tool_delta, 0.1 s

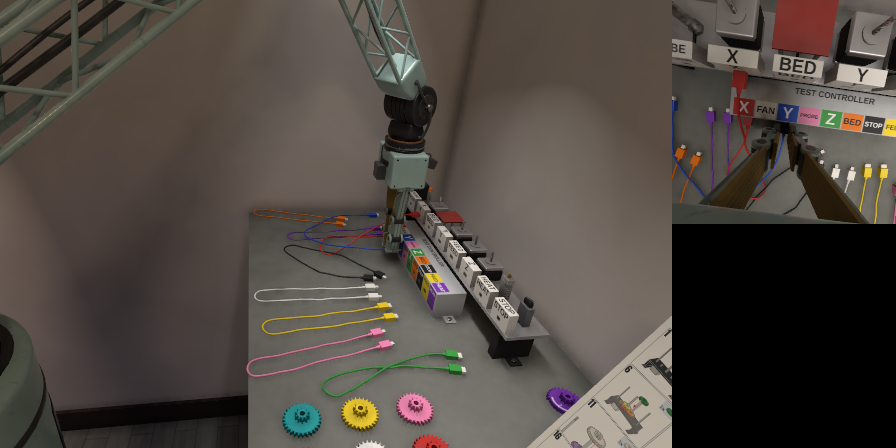R 176 523 955, 1 100 0, 17 0 -98, 15. Base. Camera 573, 3 45 89, 100 -8 0

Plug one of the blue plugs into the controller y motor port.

R506499500500501500485 B500500500
